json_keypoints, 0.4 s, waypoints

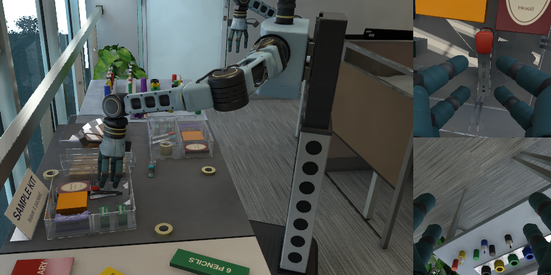R 271 -388 1061, 0 0 -100, 17 98 0, 90, tips 19 -53 131, 19 53 131, -19 53 131, -19 -53 131. L 458 554 855, 12 20 -97, 57 -82 -10, 26, tips 19 21 131, 19 -21 131, -19 -20 131, -19 21 131. Base. Camera -32 1424 1451, 21 -88 -42, -97 -25 4
{"right": {"points": [271.4, -388.0, 1181.4, 261.3, -442.3, 1061.4, 280.4, -333.7, 1061.3], "thumb": [18.6, -53.1, 131.1], "index": [18.6, 53.4, 131.0], "middle": [-18.6, 53.4, 131.2], "ring": [-18.6, -53.3, 131.3]}, "left": {"points": [444.5, 530.5, 972.1, 471.4, 535.3, 853.0, 445.3, 572.7, 857.5], "thumb": [18.6, 20.9, 130.8], "index": [18.6, -21.1, 130.6], "middle": [-18.6, -20.3, 131.0], "ring": [-18.6, 21.1, 130.8]}, "base": [0.0, 0.0, 0.000]}

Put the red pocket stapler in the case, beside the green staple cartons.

{"right": {"points": [271.3, -388.8, 1181.1, 261.3, -442.9, 1061.1, 280.4, -334.3, 1061.2], "thumb": [18.6, -53.3, 131.0], "middle": [-18.6, 53.3, 131.2], "ring": [-18.6, -54.0, 131.2]}, "left": {"points": [444.4, 530.1, 945.0, 471.4, 535.0, 826.0, 445.4, 572.4, 830.4], "index": [18.6, -21.2, 130.5], "middle": [-18.6, -20.4, 130.9], "ring": [-18.6, 21.2, 130.7]}, "base": [-0.2, -0.1, 0.000]}
